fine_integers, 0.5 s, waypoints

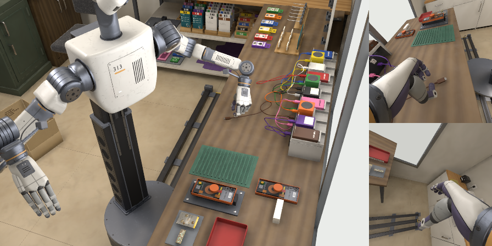R 360 -479 372, 0 0 -100, 100 0 0, 96, tips 15 -12 123, 21 106 124, 4 106 125, -13 107 122, -28 104 102. L 230 462 33, -20 -28 -94, -81 59 0, 11, tips 17 -29 106, 17 -66 108, 6 -43 74, -10 -40 66, -22 -39 60. Base. Camera 1174 -596 1237, -59 47 -66, 67 74 -6
35970,-47898,37159,22208,22218,7,9600,1497,-1204,12306,2110,10565,12424,396,10633,12532,-1254,10669,12163,-2812,10437,10222,22979,46233,3299,12760,-25159,2242,1106,1698,-2857,10641,1734,-6588,10790,628,-4339,7399,-1022,-4032,6596,-2170,-3894,5982,0,0,0

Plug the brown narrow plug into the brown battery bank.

35960,-47908,37177,22204,22219,4,9600,1492,-1200,12307,2112,10562,12425,393,10631,12533,-1256,10666,12164,-2813,10435,10224,21517,44444,88,12783,-25148,2237,1138,1642,-2797,10609,1712,-6591,10789,625,-4363,7402,-1024,-4036,6613,-2143,-3896,5983,4,-7,-3
